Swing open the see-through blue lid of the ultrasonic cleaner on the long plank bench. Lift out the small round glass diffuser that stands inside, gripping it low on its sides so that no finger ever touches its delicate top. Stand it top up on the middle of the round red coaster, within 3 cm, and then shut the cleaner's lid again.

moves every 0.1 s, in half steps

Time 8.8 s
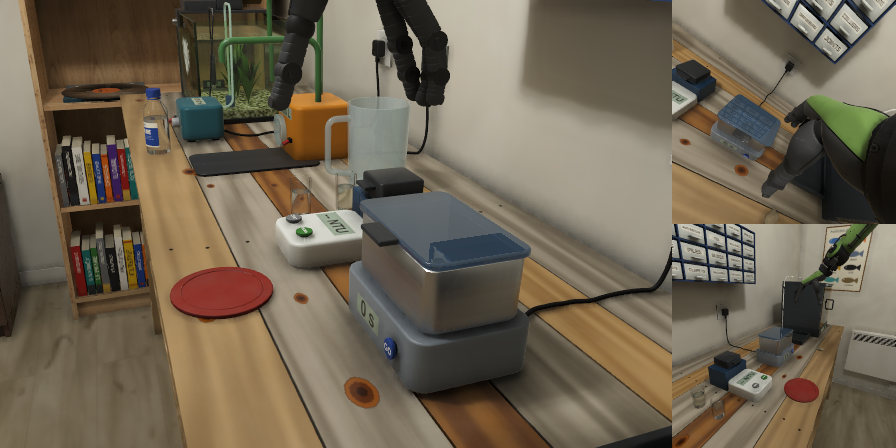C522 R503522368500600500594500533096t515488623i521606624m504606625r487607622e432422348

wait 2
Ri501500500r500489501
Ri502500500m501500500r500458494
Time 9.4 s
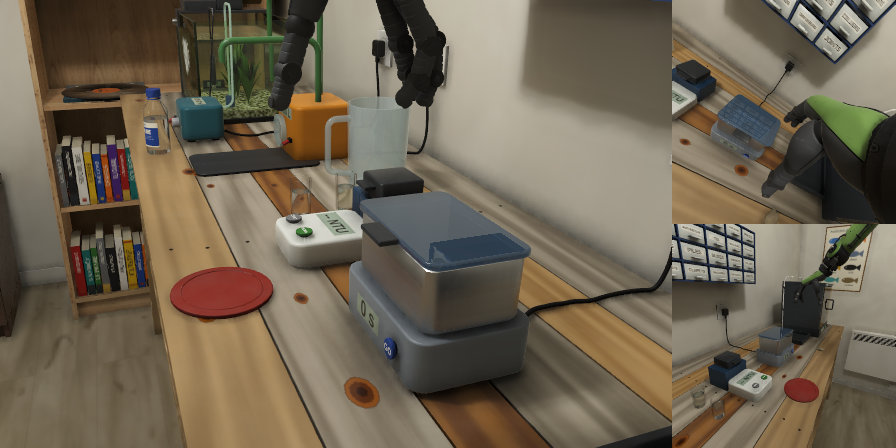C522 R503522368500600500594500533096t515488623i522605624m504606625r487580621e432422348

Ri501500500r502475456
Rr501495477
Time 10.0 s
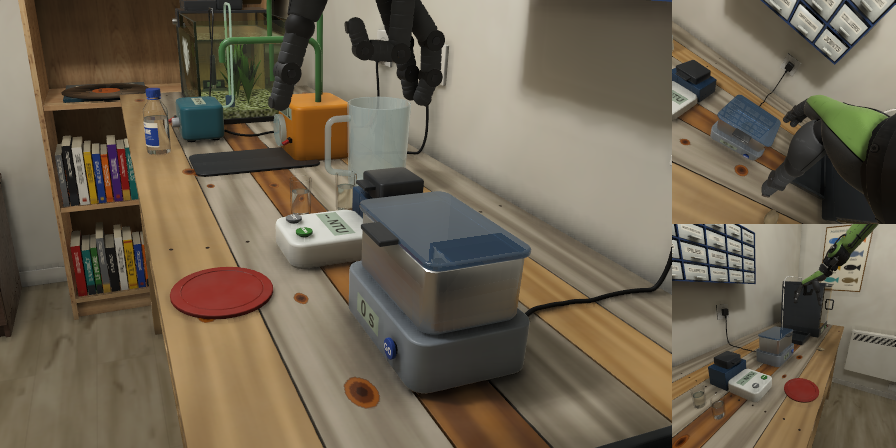C522 R503522368501600501594499534096t515490623i524602625m506604625r490540567e431422346

R462484476515498485500t500515501i500486500m500488500
R457486473519498480500t500512500i500490500m500488500
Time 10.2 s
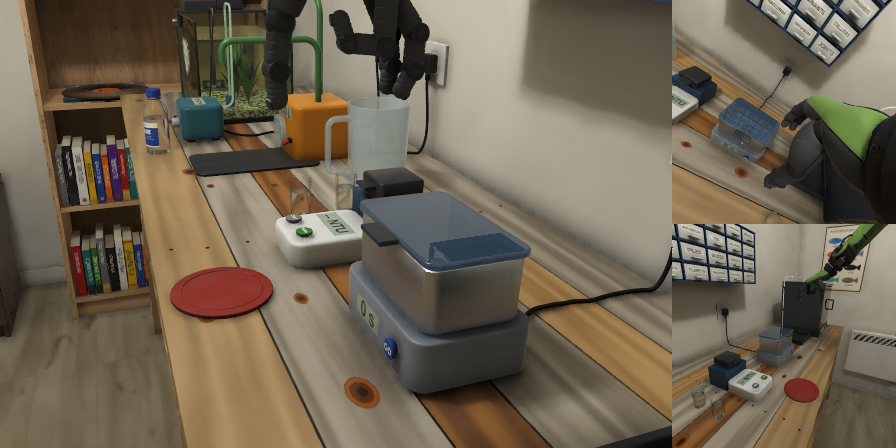C522 R500521366506600506594492534079t515499624i524591625m506595625r490540566e425424337

R458492476521500474500t500506500i500495500m500489500
R465498485523500471500t500506500i500496500m500495500
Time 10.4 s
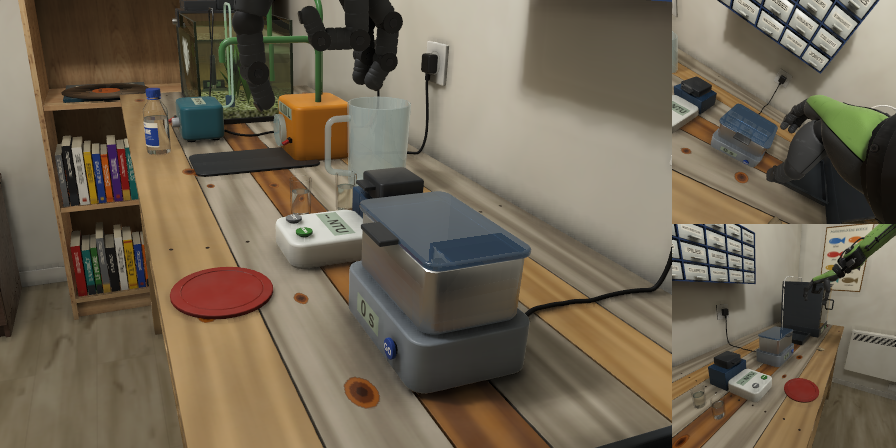C522 R496520363515598514593481533067t515505624i523586625m506588625r490540566e415430326

R472508495521500470500t500503500i500499500m501500500
R480516502520502467500t500508500i500497500m500499500r500500499
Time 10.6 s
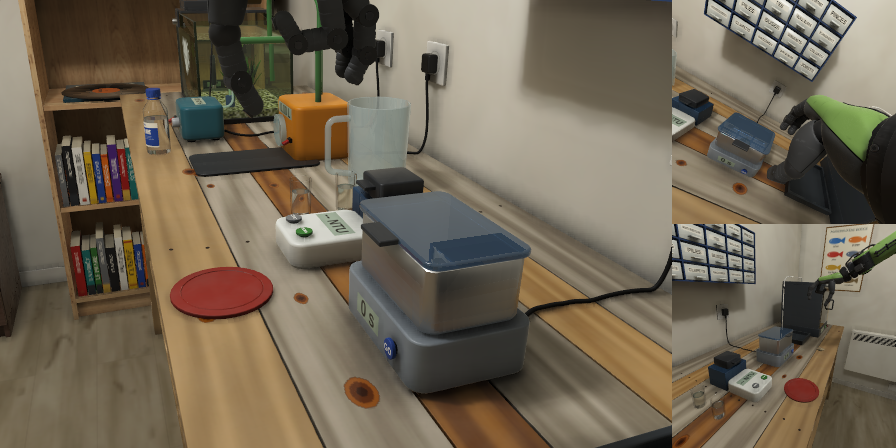C522 R493520363526594521590469531063t515508624i523585625m506587625r490540566e405442316

R490524509518504466500t500501500i500499500m500499500r501500500
R498530516516506466500t500506500i500496500m500496500r500500499
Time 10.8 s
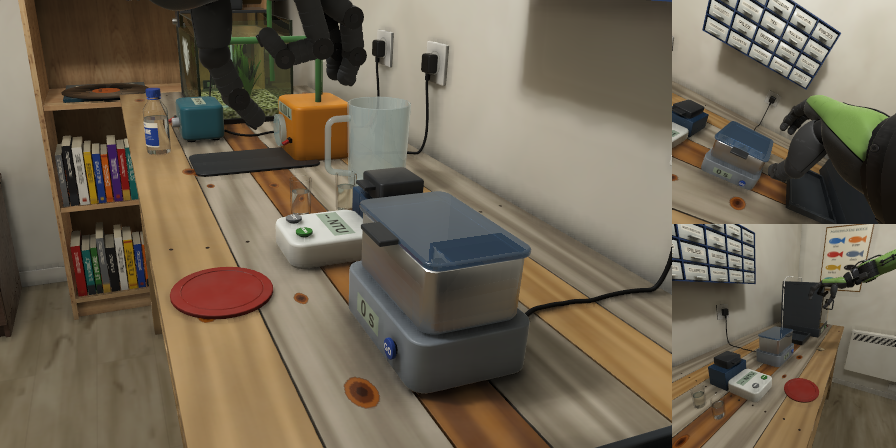C522 R492522364537589527585456527059t515511624i523584625m506586625r490540566e396459312

R509536525514508467500t500498500i500501500m500498500r500500501
R519542534513510469500m500499500
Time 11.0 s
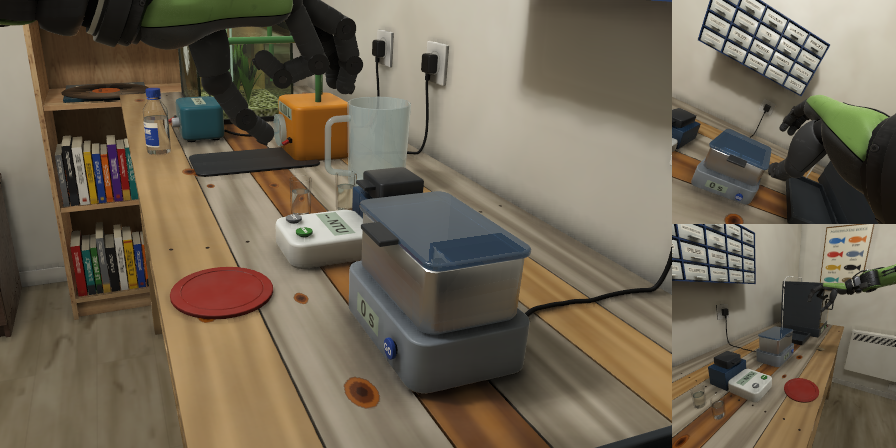C522 R493524365546584530582447524057t515512624i523583625m506585625r490540566e389478314

R528546542510512472500
R536548549505514476500
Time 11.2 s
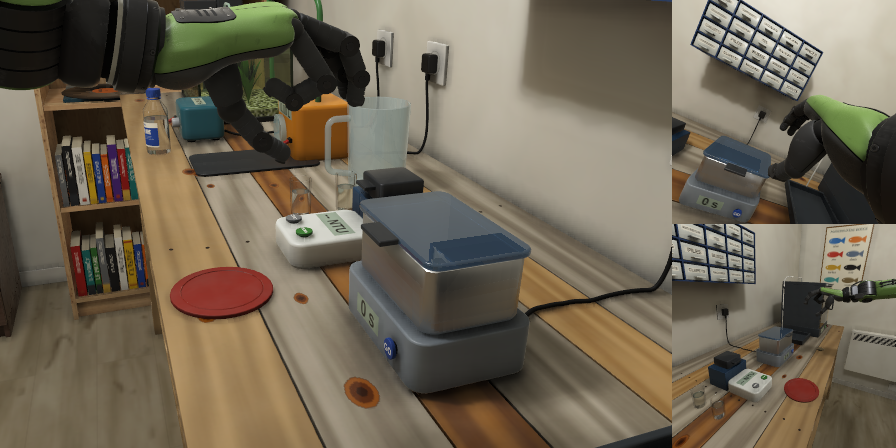C522 R496529370558575531575436517060t515510624i523584625m506584625r490540567e385495321

R539548553503514482500
R541546552499512487500
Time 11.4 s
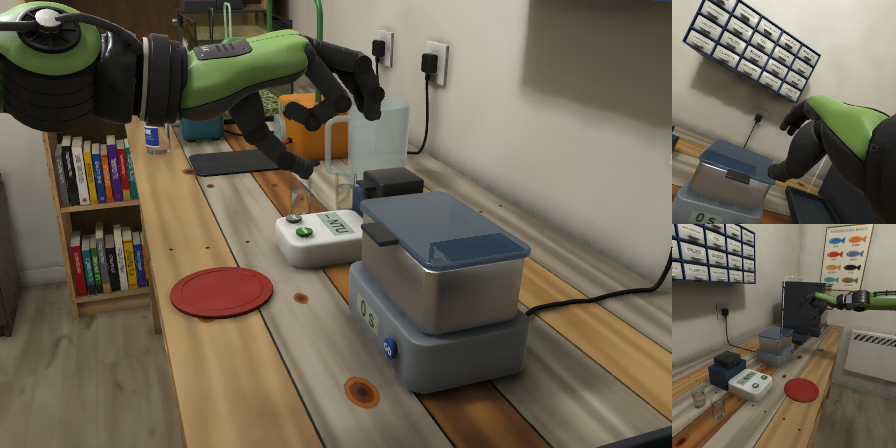C522 R501534375565571529571430512060t515509624i523585625m506584625r490540567e385509332

R540542549498510490500
R537536546496508494500
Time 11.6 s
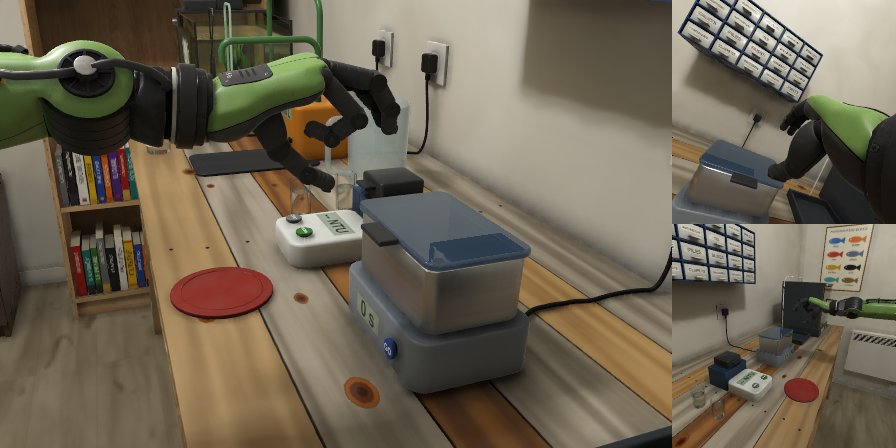C522 R505539380568568526568428510060t515509624i523585625m506584625r490540567e387517342

R525526534497504497500
R511510515
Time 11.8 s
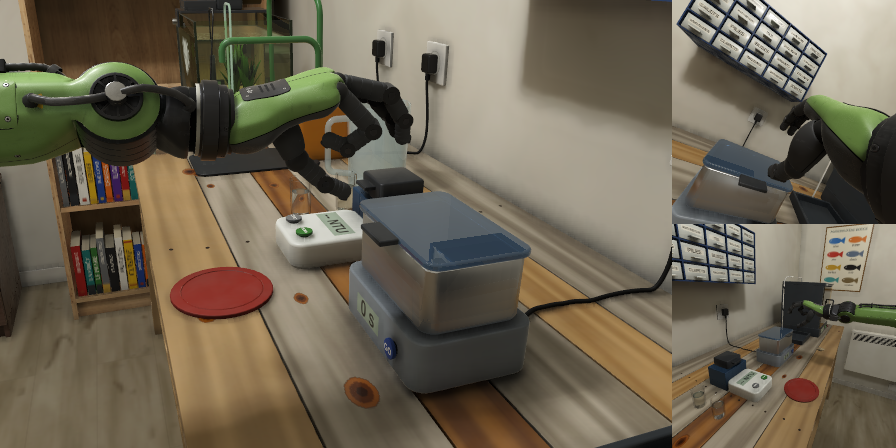C522 R508541384570568524568427510060t515509624i523585625m506584625r490540567e389521349

R501502503500500500500r500500499
hold
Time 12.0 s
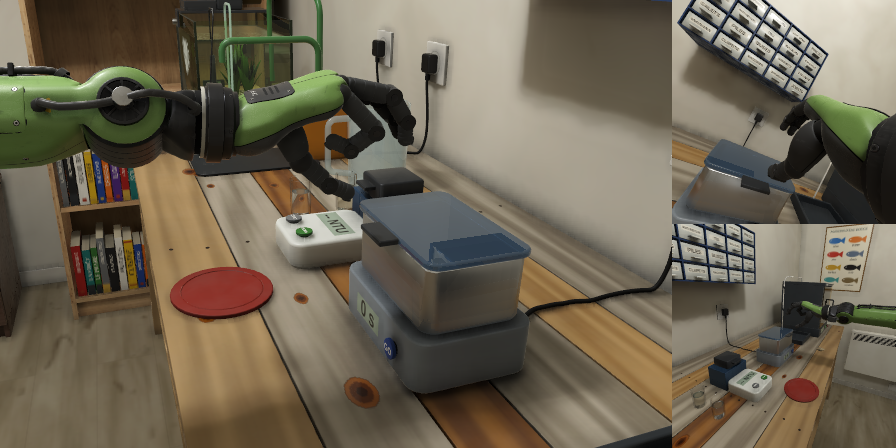C522 R509542385570567524567427510060t515509624i523585625m506584625r490540567e389521350

hold
hold
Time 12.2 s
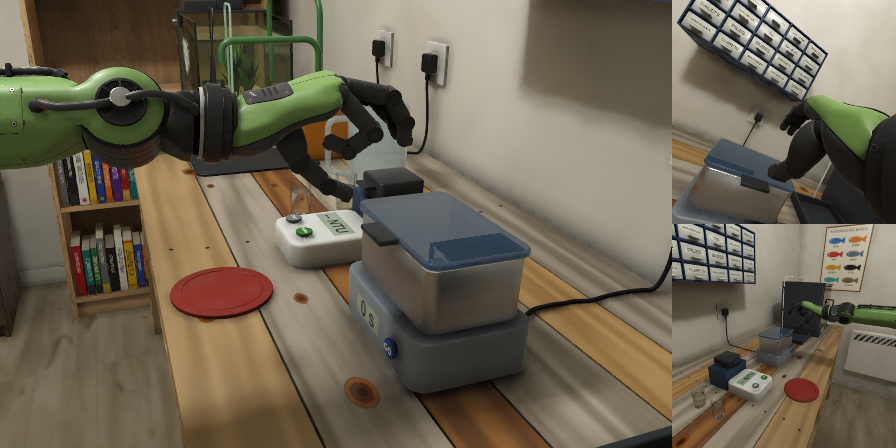C522 R508542385570567524567427509060t515509624i523585625m506584625r490540566e389521350

R500500500
R500510500e501510498
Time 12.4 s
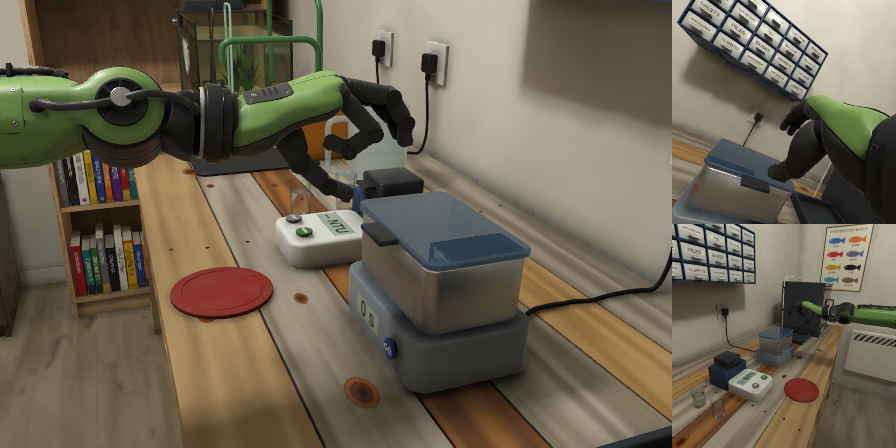C522 R508542385570568524567427510060t515509624i523585625m506584625r490540566e389521350

R500526500e500528500
R500544500e500542500
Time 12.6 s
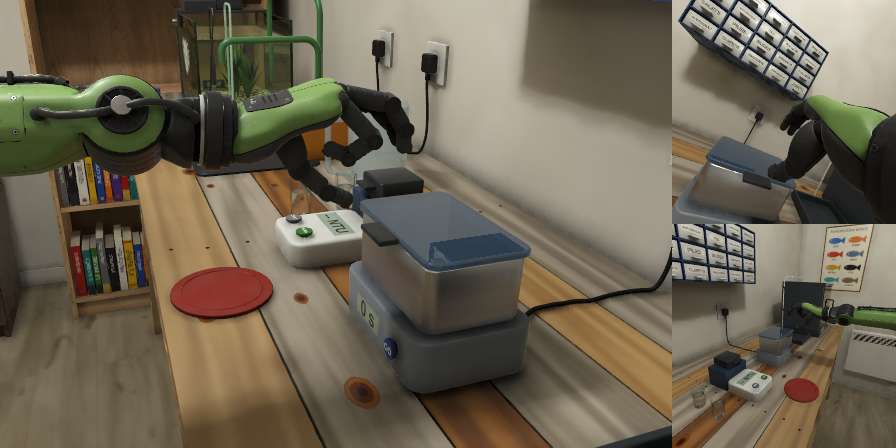C522 R508545385570567524567427510060t515509624i523585625m506584625r490540566e389523350

R500554500e501548503
R500556500e500548504
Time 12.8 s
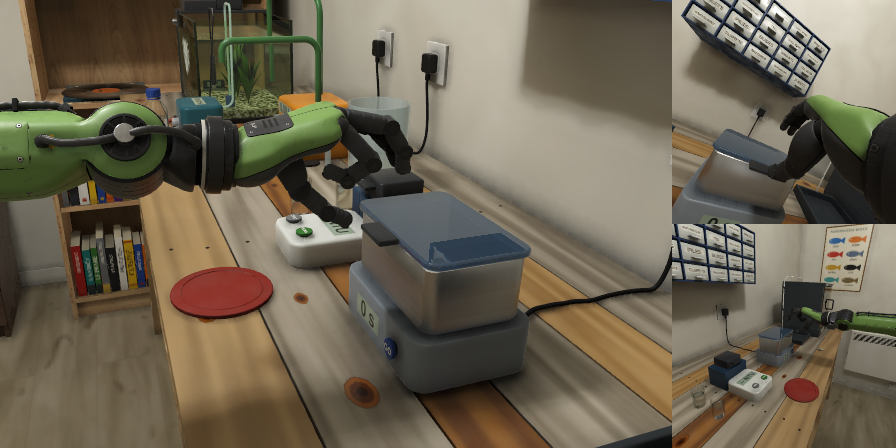C522 R508550385570568524568427509060t515509624i523585625m506584625r490540566e389528350

R500548500e501546503
R500540500e500544500
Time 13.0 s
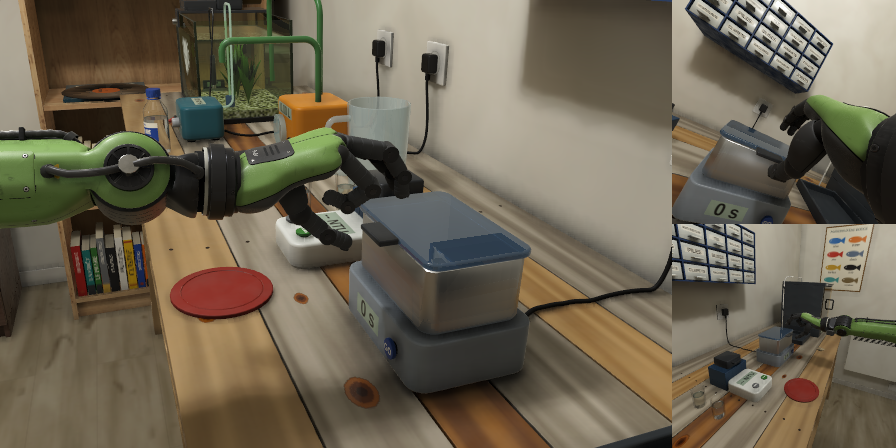C522 R508556385570568524568427509060t515509624i523585625m506584625r490540566e389533351

R500534500e502542496
R500522500e500532494
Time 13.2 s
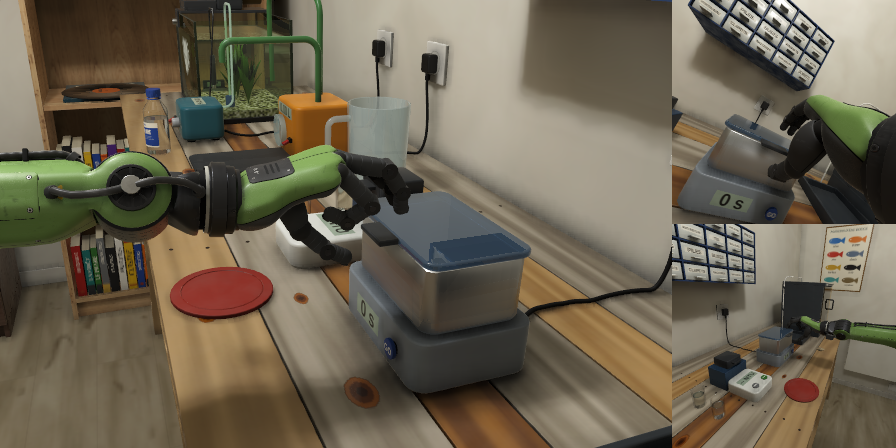C522 R508560384570567524567427509060t515509624i523585625m506584625r490540566e389538350

hold
hold
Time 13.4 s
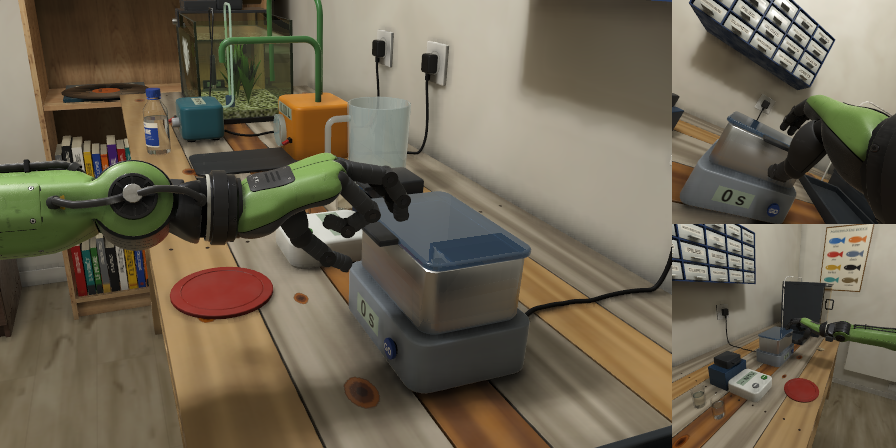C522 R509561384570568524567427509060t515509624i523585625m506584625r490540566e389540350

hold
hold
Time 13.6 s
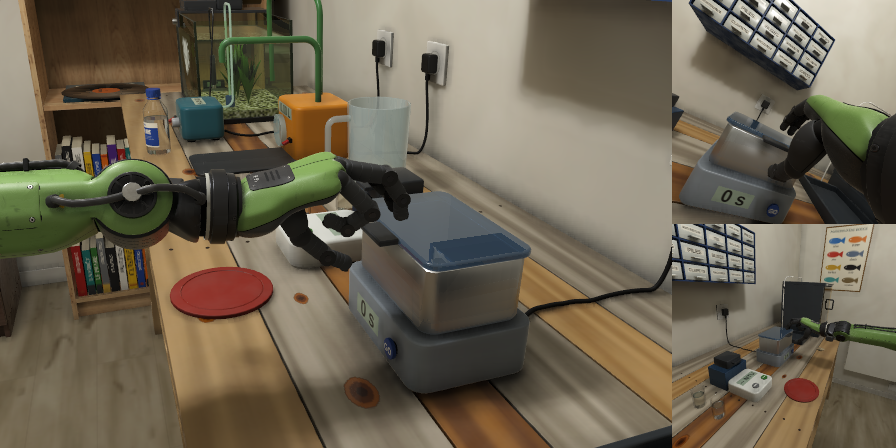C522 R508560384570567524567427510060t515509624i523585625m506584625r490540566e389539350

hold
R515504506498504499500
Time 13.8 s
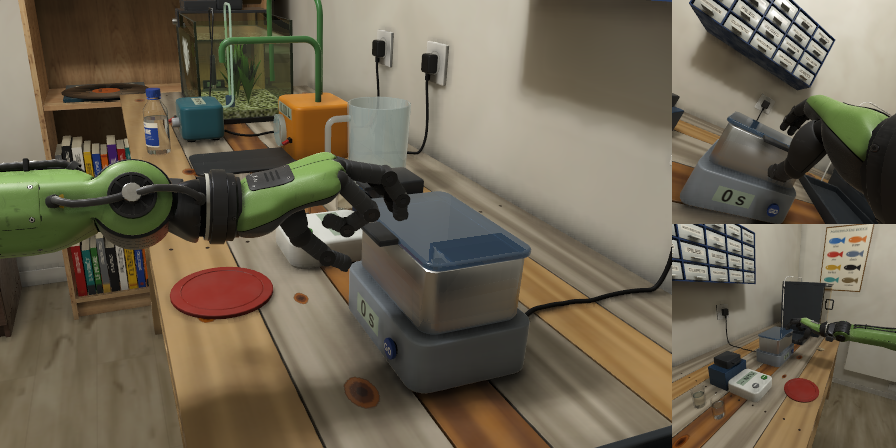C522 R508561384570567524567427510060t515509624i523585625m506584625r490540566e389539350

R527506513497506501500
R534504516497508503500
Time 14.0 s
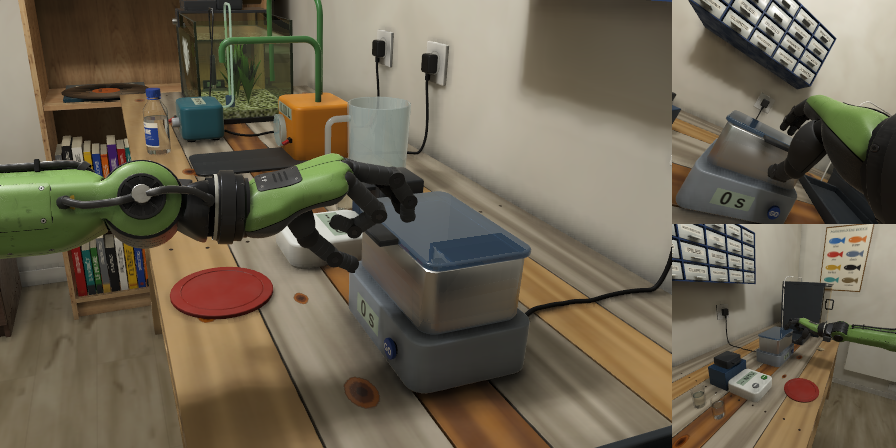C522 R511561385570568522568427509060t515509624i523585625m506584625r490540566e391540353

R534500516494508504500
R528492511492506503500
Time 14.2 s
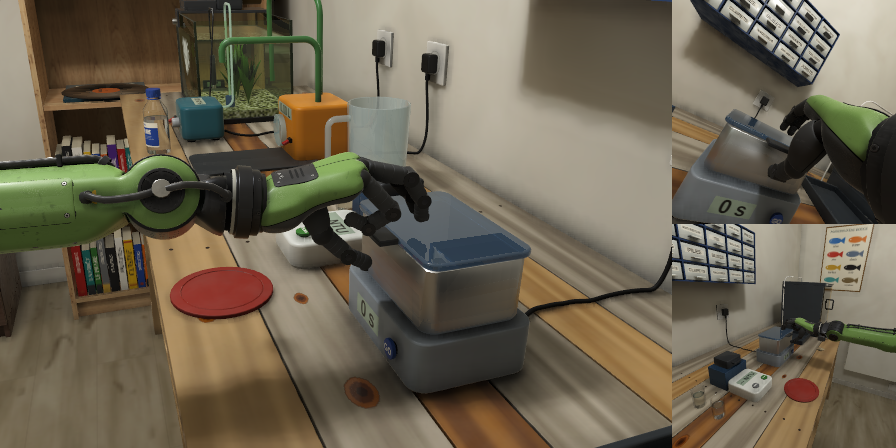C522 R515561387570569518569428508060t515509624i523585625m506584625r490540566e394541357

R517486507491506505500
R509474504491506505500
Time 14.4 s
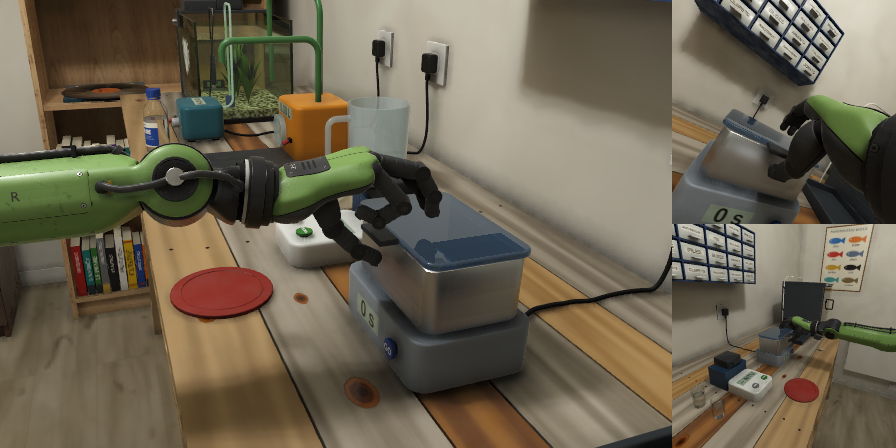C522 R517560388569571515570429509060t515509624i523585625m506584625r490540566e396541359

R505460504490504504500
R507444505490506502500
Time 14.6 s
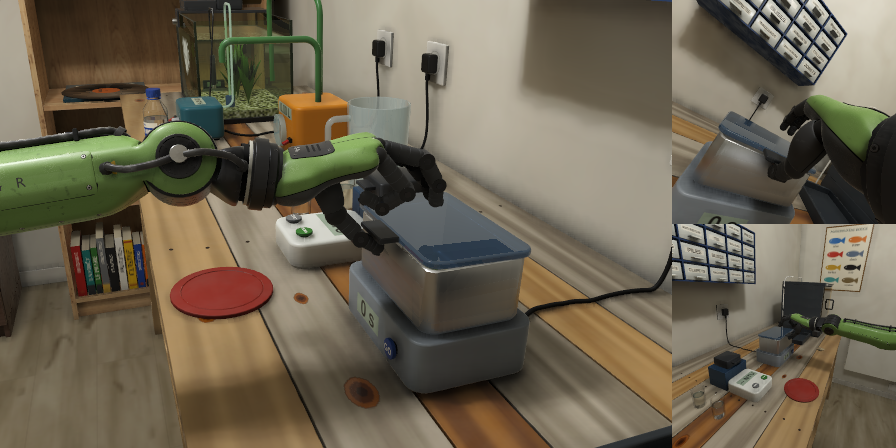C522 R517557388568572511572431510061t515509624i523585625m506584625r490540566e397541359

R512434507492506503500
R522426509495508502500
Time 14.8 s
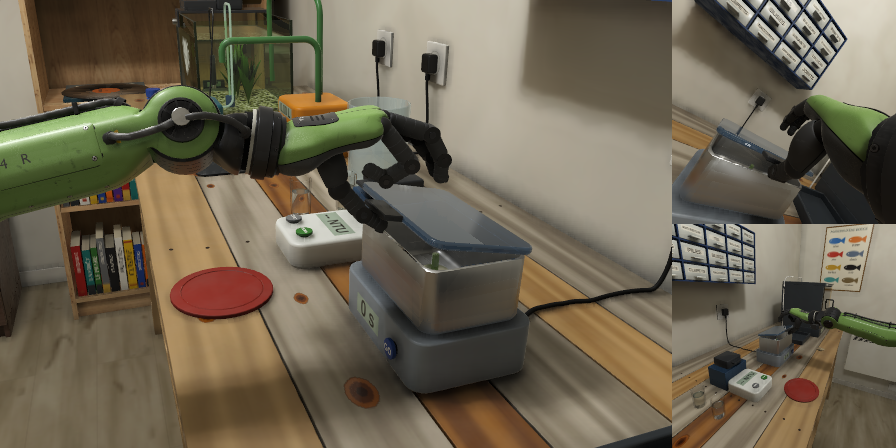C522 R518550388568573507573432510061t515508624i523585625m506584625r490540566e399540359

R532422511497510503500
R541424515501510503500t500501500
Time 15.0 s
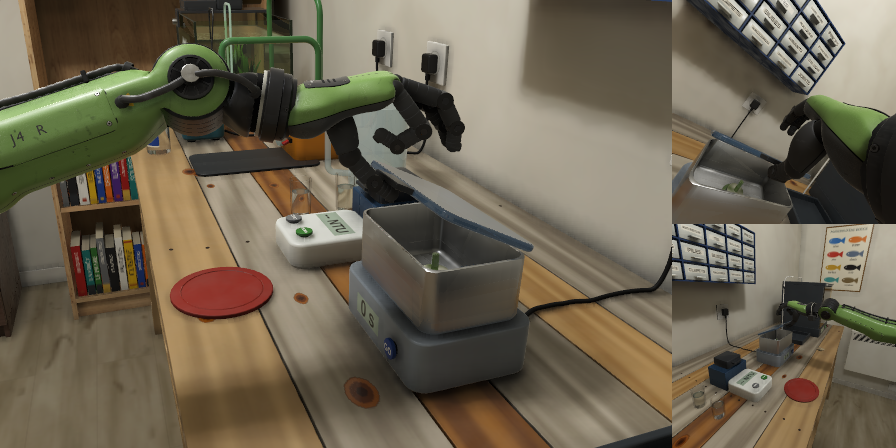C522 R520544389567574505573433509061t515508624i523585625m506584625r490540566e403538361

R551432517503510503500
R560442516506510507500
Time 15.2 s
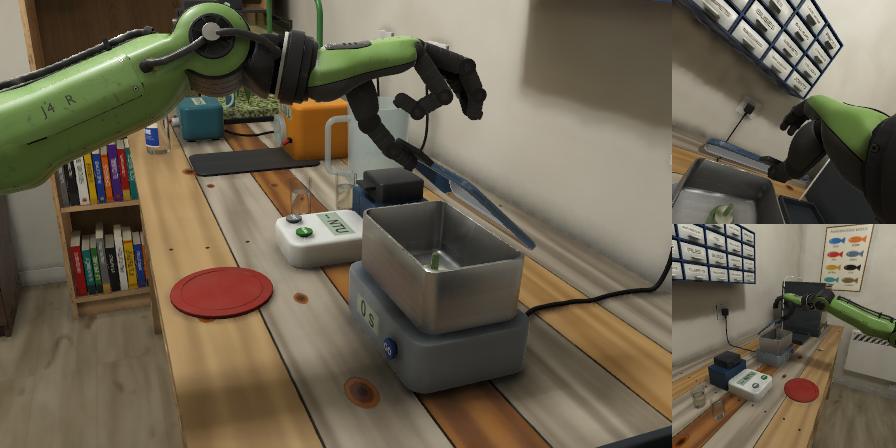C522 R527535391566575502575434505061t514508624i523585625m506584625r490540566e410536365

R567450517508510508500
R568462519508508508500
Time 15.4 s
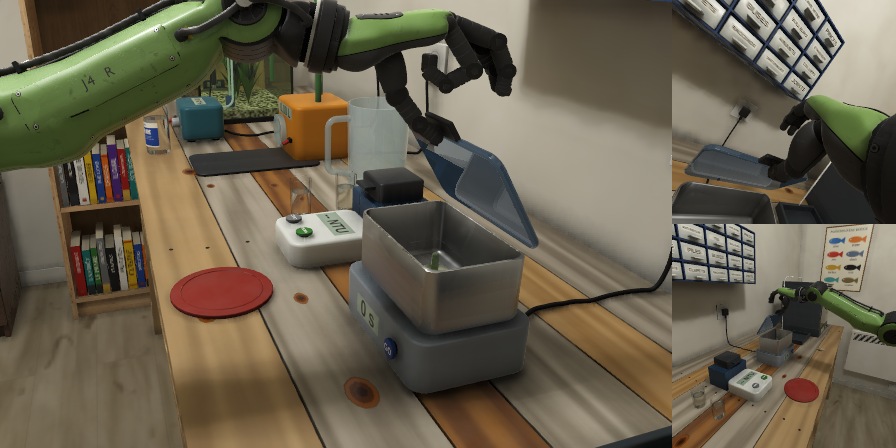C522 R533529393564577502577436501061t515508624i523585625m506584625r490540566e417533371

R566470519507506509500t501502500
R560482516509506510500
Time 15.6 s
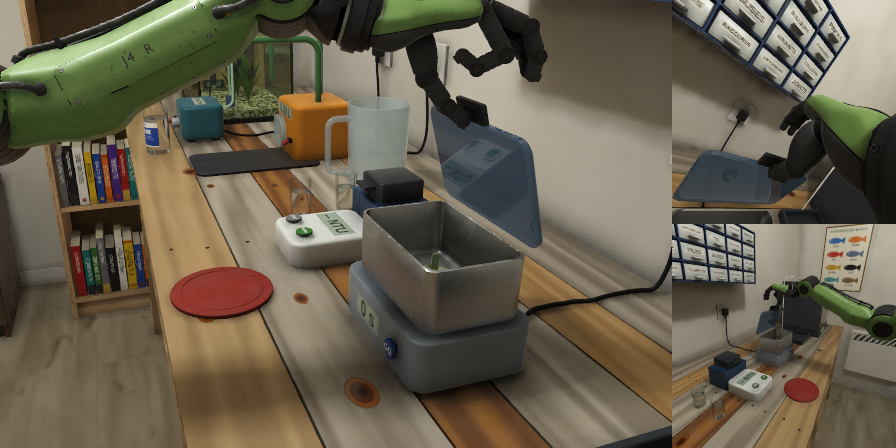C522 R539527395562578502578438498061t515509624i523585625m506584625r490540566e424528377

R553490513509506510500
R541496506508506512500
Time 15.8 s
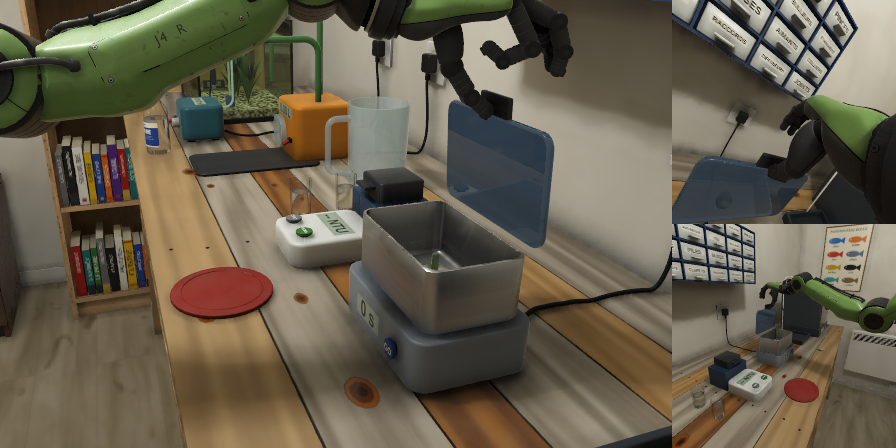C522 R545526396559581504581441494060t515509624i523585625m506584625r490540566e429523381

R525498502506506511500
R503500488504506512500
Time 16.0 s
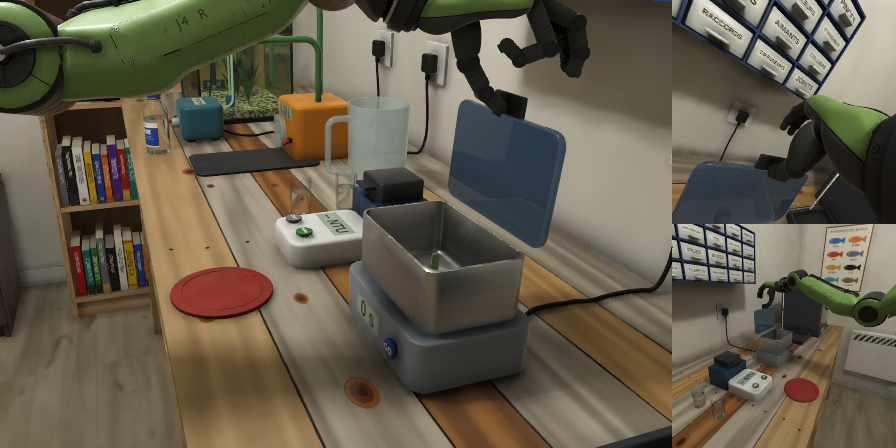C522 R549525397555584505584446491060t515509624i523585625m506584625r490540566e432519383

R484500476498508514500
R469502465497510518500t500499500
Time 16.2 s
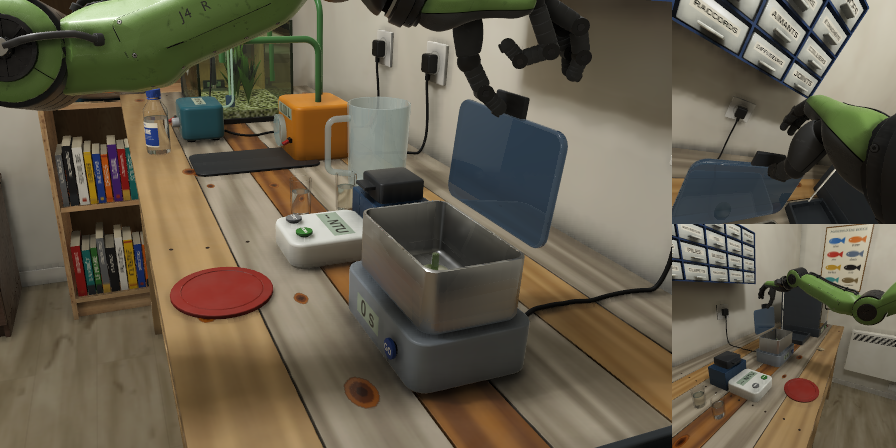C522 R548526395550586504586450488059t515510624i523585625m506584625r490540566e433518382

R457506463496510520500
R450514464495512522500
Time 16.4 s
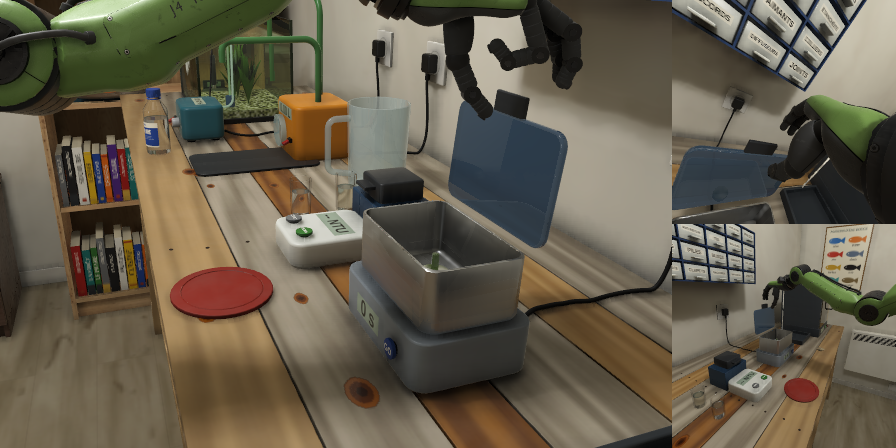C522 R543526391544590501589456486060t515510624i523585625m506584625r490540566e432519380

R448522468497512523500
R453534476501512524500
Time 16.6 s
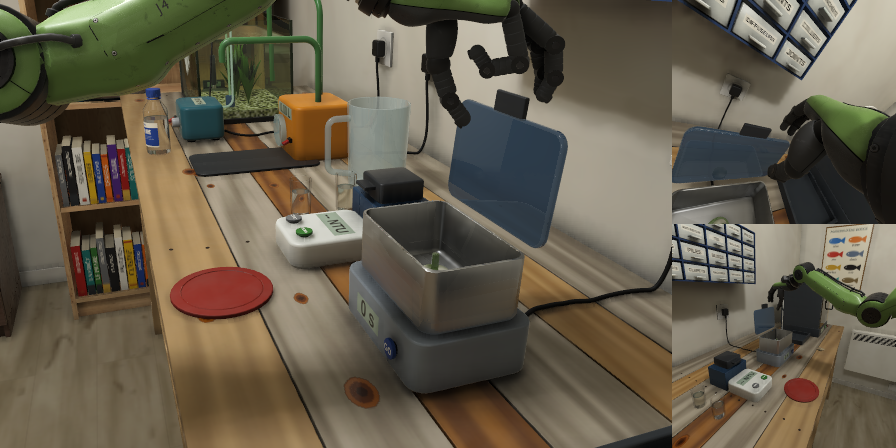C522 R537528387537593498591463482060t515509624i523585625m506584625r490540566e430521378

R459546485505514526500
R469554496510514524500
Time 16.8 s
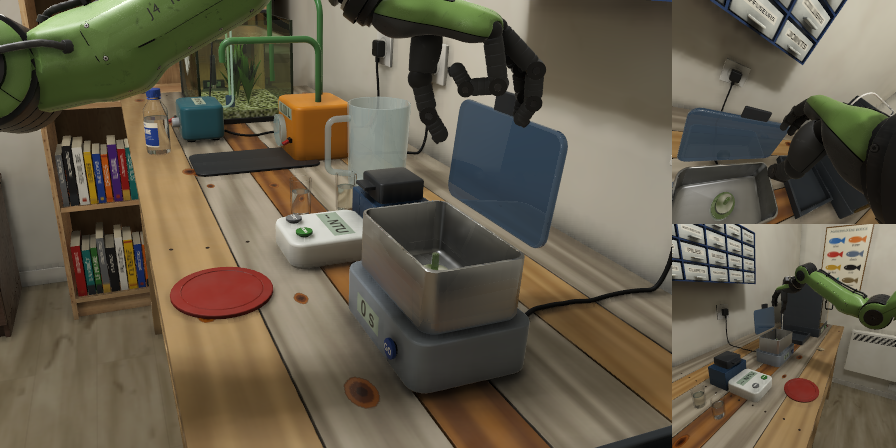C522 R533533385528596498593472477060t515509624i523585625m506584625r490540566e429522377

R480560507512514522500
R488562514516514520500
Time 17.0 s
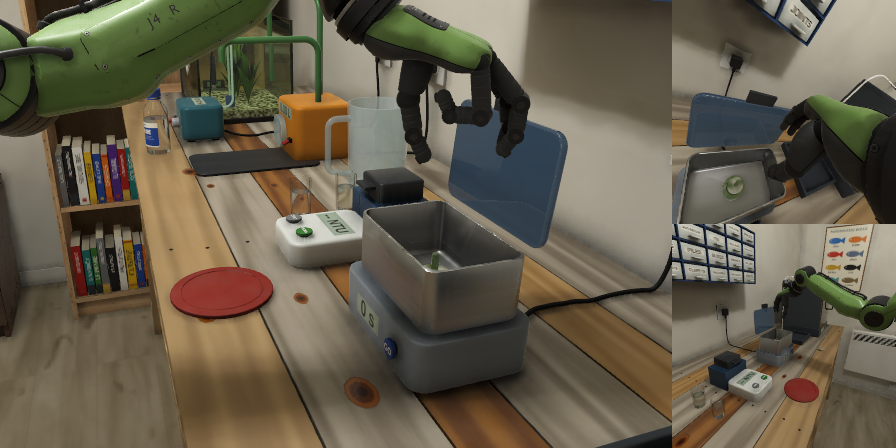C522 R530540386521598501594481471060t515509624i523585625m506584625r490540566e429523378

R490560518516516518500
R490556518515516515500
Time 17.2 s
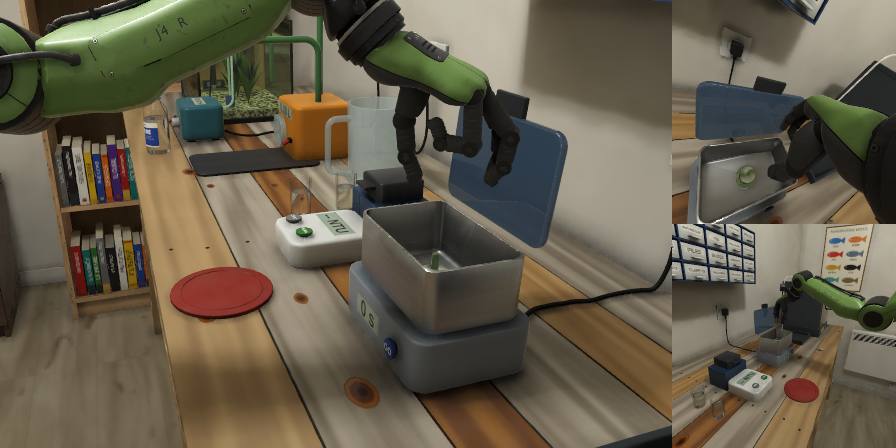C522 R529545387516599505593487467060t515509624i523585625m506584625r490540566e429523380

R491546516512514512500
R495528511508508506500
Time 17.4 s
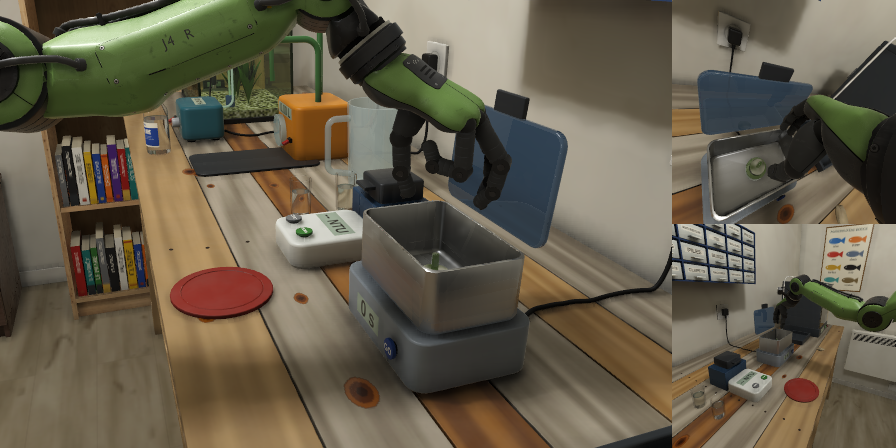C522 R528550389511599509592494461060t515509624i523585625m506584625r490540566e429523381

hold
R500500500500500500500
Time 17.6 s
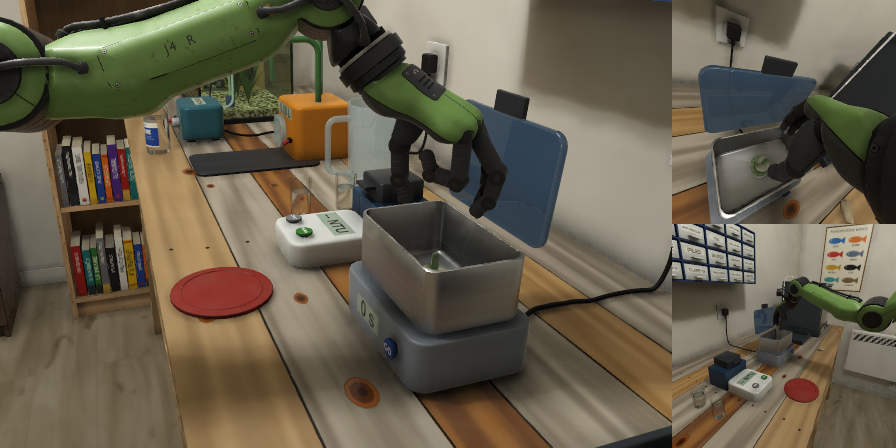C522 R527553390510599512591496459060t515509624i523585625m506584625r490540566e429523382

hold
R500502500
